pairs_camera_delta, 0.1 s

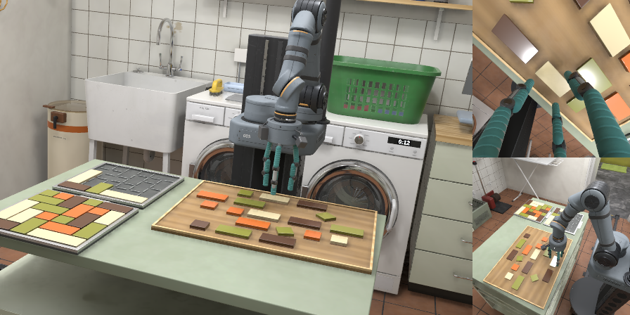R 120 84 1648, -9 96 28, -27 25 -93, 72. Camera 573, 9 -96 -27

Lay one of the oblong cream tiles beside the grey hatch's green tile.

position x=-1 y=+5 z=+0 rotation rx=+0.0 ry=-0.1 rz=-0.1
